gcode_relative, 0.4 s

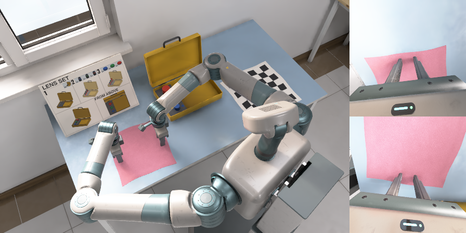R 535 69 13, 0 0 -100, 94 -34 0, 40. L 611 279 13, 0 0 -100, 94 -34 0, 40. Base. Camera -102 516 1432, 41 -35 -84, -69 -73 -3

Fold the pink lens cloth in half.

T1 G91 G1 X0.4 Y0.9 Z-0.5 A-0.1 B-0.1 C-0.5 S20.3
T2 G91 G1 X0.2 Y1.0 Z-0.3 A0.0 B-0.2 C0.0 S20.0
